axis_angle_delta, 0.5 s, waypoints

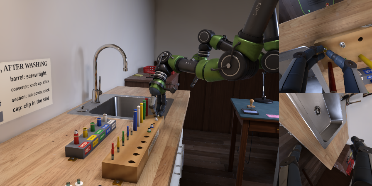R 392 -339 201, 67 -27 -70, 64 -27 72, 126, tips 0 -75 146, 12 74 147, -12 74 147. L 472 19 65, 1 1 -100, 33 94 1, 4, tips 0 10 145, 12 -13 147, -12 -9 147. Base. Camera 260 1032 365, 27 -94 -20, -96 -28 2

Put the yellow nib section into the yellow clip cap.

right position: 0.0 0.0 0.0; rotation: -0.91 -0.42 0.02 0.1; index: 0.0 0.0 0.0; middle: 0.0 0.0 0.0
left position: 0.0 0.1 2.3; rotation: 0.50 0.85 0.17 0.1; gripper: 0.0; thumb: 0.0 -0.7 -0.3; index: 0.0 0.8 -0.3; middle: 0.0 0.6 -0.2
base: 0.0 0.0 0.0
